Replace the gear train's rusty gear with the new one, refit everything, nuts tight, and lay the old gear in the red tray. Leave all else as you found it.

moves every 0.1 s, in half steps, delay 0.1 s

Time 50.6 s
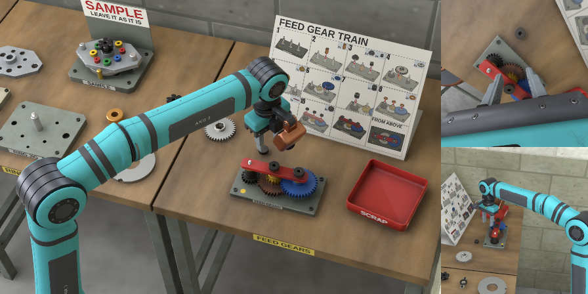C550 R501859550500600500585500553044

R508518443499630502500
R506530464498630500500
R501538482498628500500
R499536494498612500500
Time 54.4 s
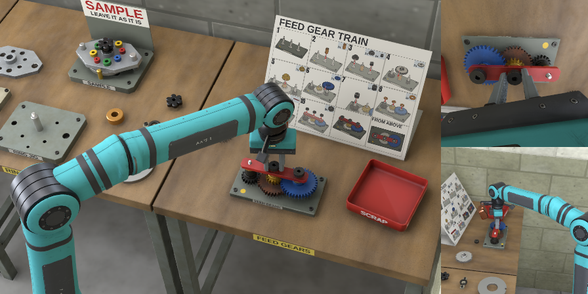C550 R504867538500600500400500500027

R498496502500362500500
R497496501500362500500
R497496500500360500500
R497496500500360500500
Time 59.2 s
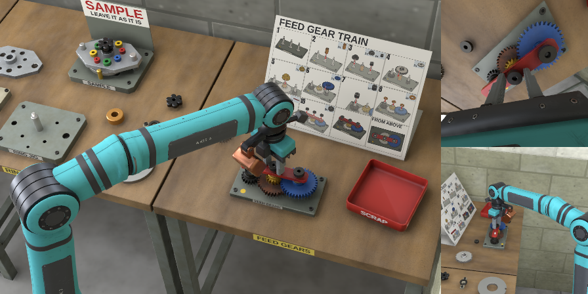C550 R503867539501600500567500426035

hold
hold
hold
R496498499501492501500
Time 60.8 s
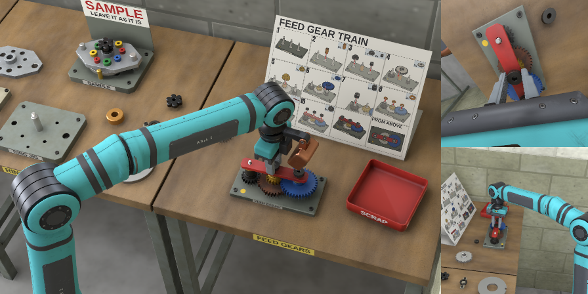C550 R503867539499600500541500591027

R497496499502362499500
R498496500502362500500
R498496500502362500500
R498496499502362501500
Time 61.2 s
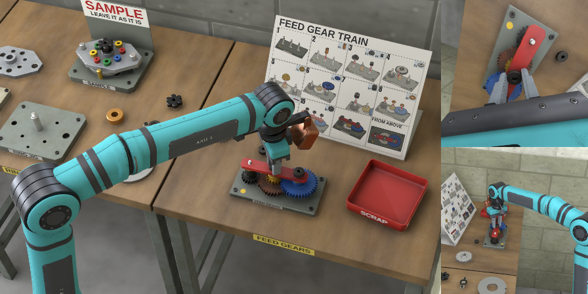C550 R503867538500600499460500592027

R498496499503360499500
R499496501503360500500
R498496501502362499500
R498496501500362500500
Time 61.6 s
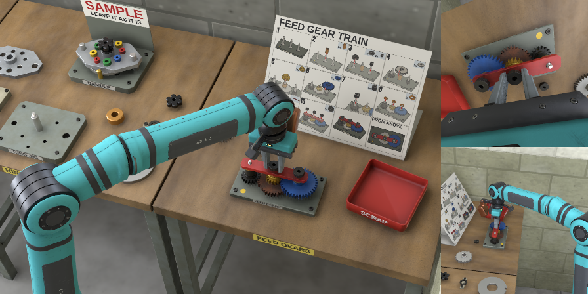C550 R504867538500600500405500531027

R498496500500362500500
R498496500500362500500
R498496500500362500500
R497496501500362500500
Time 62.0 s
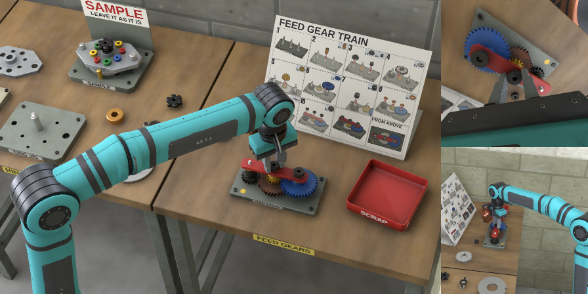C550 R504867538500600500413500450027

R497496500500360500500
R497496500500360500500
R497496499500362500500
R497496499500370500500
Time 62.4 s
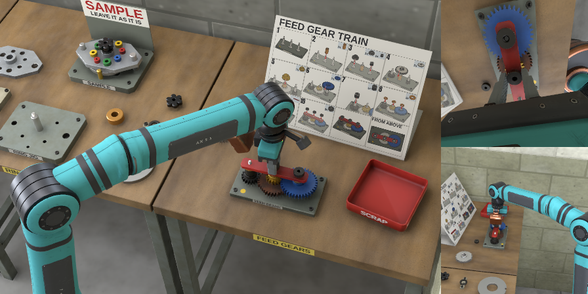C550 R504867538500600500479500402027

R496496500500408500500
R496496500500452500500
hold
hold
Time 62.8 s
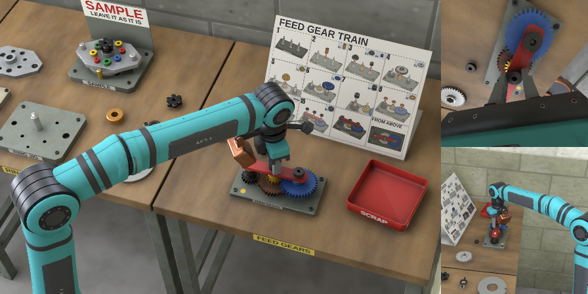C550 R504867539500600500529500404027

hold
R496496499500500500510
R496498499500500500508
hold
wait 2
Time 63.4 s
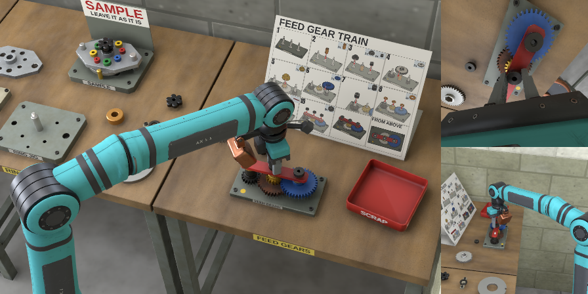C550 R504867539500600500530500405027

hold
R498498499500510500500
R498498499500548500500
R498496499500592500500
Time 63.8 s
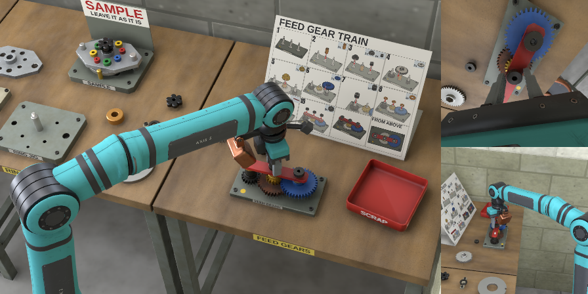C550 R503867539500600500527500404035

R498496500500624500500
R498496498500636500500
R498498498500638500500
R497498499500638500500
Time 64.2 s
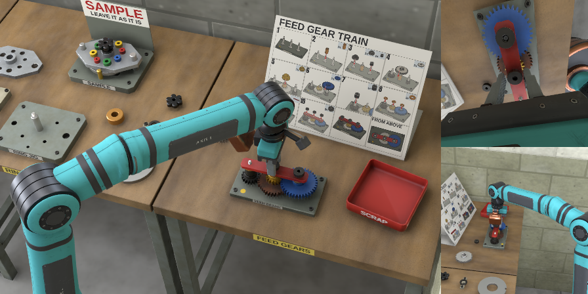C550 R504867539500600500457500410035

R497498499500638500500
R497496500501638499500
R497496498501638498500
R496496498501638498500
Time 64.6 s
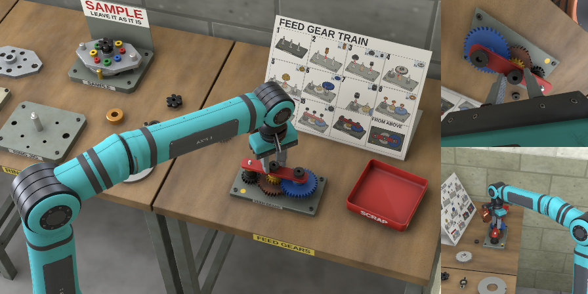C550 R504867539500600500404500471035

R498498498500638500500
R498498500500638500500
R498498499500638500500
R497496499500638500500
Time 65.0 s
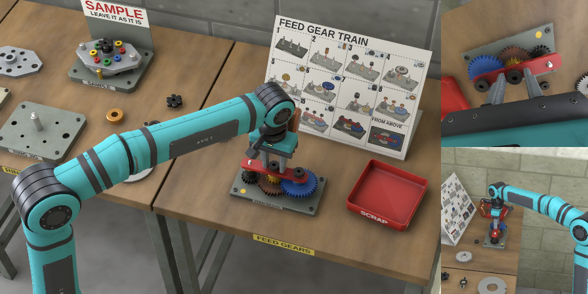C550 R504867539500600500414500552035

R496496498500638500500
R498496499500638500500
R498498499498640499500
R498498499499640498500
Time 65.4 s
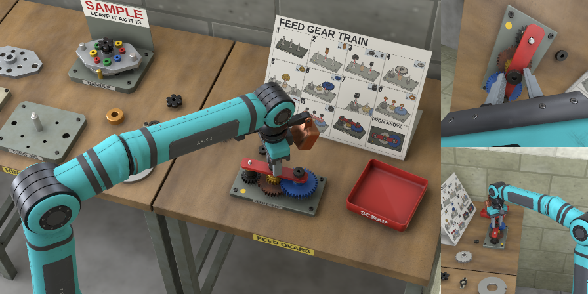C550 R504867539499600500481500598035

R496498500498638498500
R496496499500638500500
R497496499500638500500
R499496498500638500500
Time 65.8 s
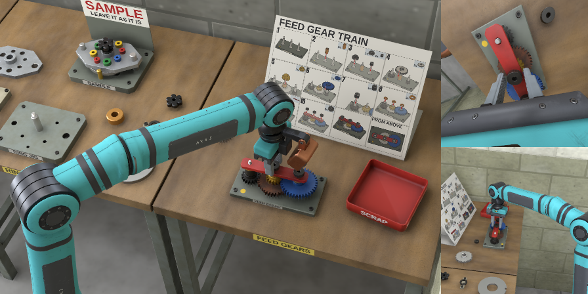C550 R503867539500600500561500580035

R497498500500638500500
R497498501500638500500
R498498499500638500500
R498496500500638500500
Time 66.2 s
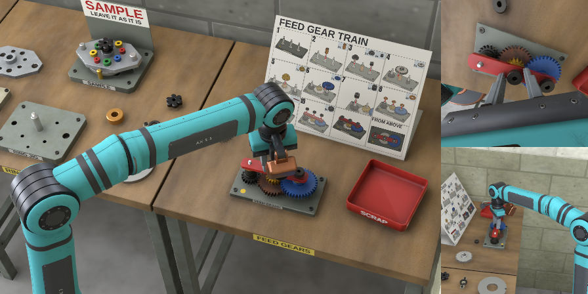C550 R503867539500600500600500508035

R498496498500638500500
R498496499500632500500
R497498499500592500500
R497498500500548500500
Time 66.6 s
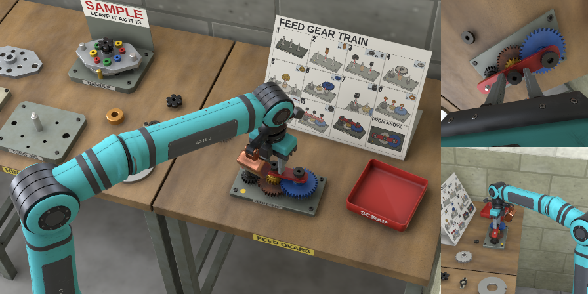C550 R504867539500600500575500434035

hold
R499496499500502500488
hold
hold
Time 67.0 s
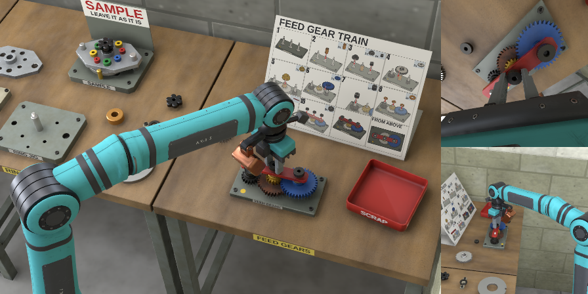C550 R504867539500600500566500425027

hold
R497496500500492500496
R497496500500454500500
R497496500500410500500
R497496500500376500500
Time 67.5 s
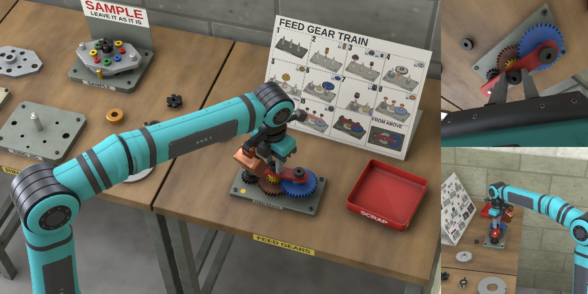C550 R504867539500600500576500435027

R497496500500364500500
R497496499500360500500
R498496498500360500500
R498496500500362500500
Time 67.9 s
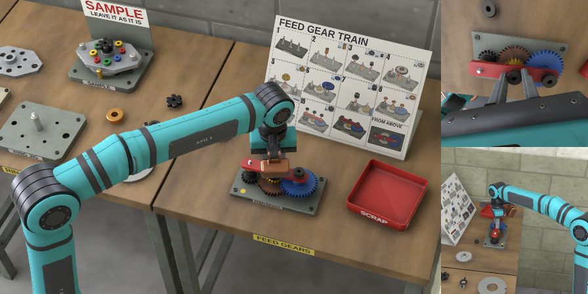C550 R504867539500600500599500511027

R498496500500362500500
R498496499500362500500
R498496499500362500500
R497496500500362500500
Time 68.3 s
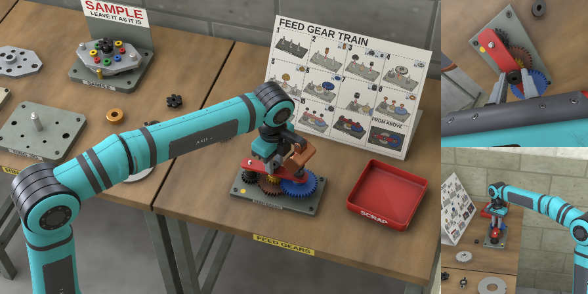C550 R504867539500600500559500581027

R497496499502362499500
R498496501502362499500
R498496500502362500500
R498496500502360500500
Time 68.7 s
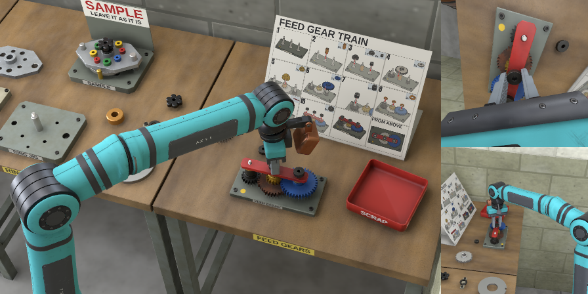C550 R504867538500600500480500598027

R498496499502360501500
R498496499500362500500
R497496500500362500500
R497496500500362500500
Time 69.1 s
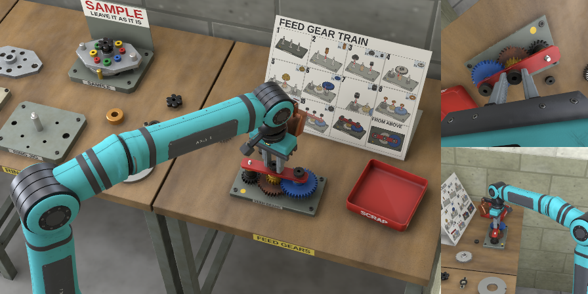C550 R504867538500600500414500550027

R497496499500362500500
R498496500500362500500
R498496500500362500500
R498496500500360500500
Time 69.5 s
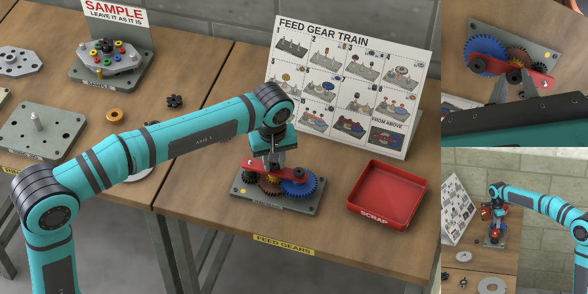C550 R504867538500600500405500470027

R498496499500360500500
R497496500500362500500
R497496500500362500500
R497496499500362500500
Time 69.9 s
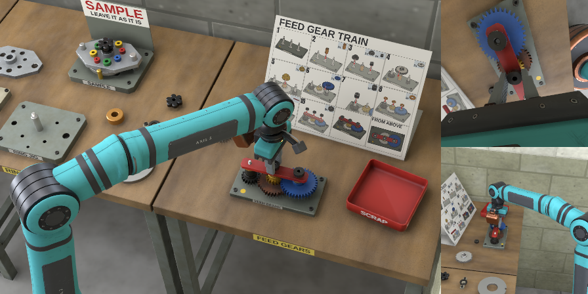C550 R504867538500600500459500409027

R497496499500368500500
R498496500500408500500
R498496500500452500500
hold
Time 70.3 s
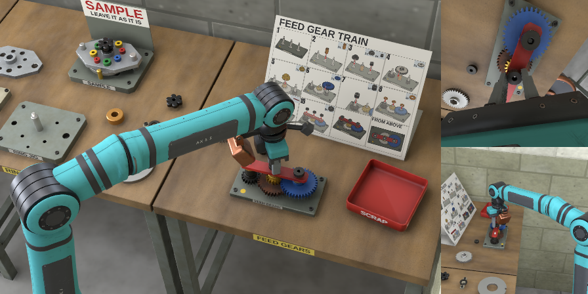C550 R504866539500600500527500404027

hold
hold
R498496499500500500510
R498496499500502500508
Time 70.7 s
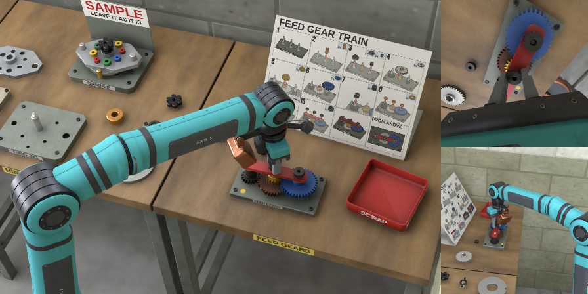C550 R504866539500600500530500405027

hold
R496498499
R496498499500508500500
R496498499500546500500
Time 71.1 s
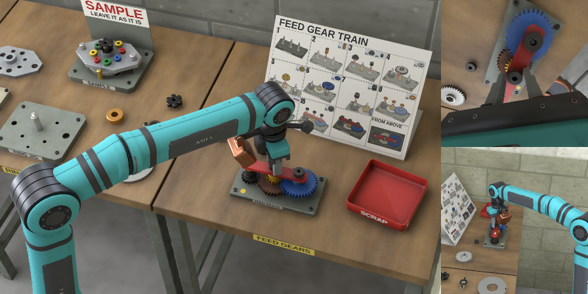C550 R504866539500600500529500404035

R498498499500590500500
R498498500500622500500
R498496498500636500500
R498496498500638500500
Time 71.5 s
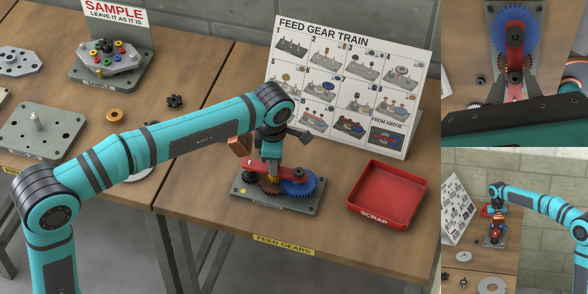C550 R504867539500600500477500403035

R497496499500638500500
R497498499500638500500
R497498500500638500500
R497498498501638498500
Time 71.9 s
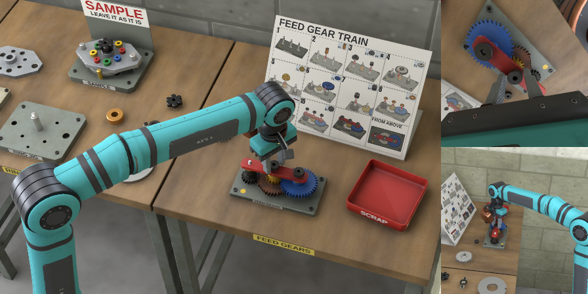C550 R504866539499600500412499452035

R496496498501638498500
R496496497500640498500
R498496498500640500500
R498498499500638500500
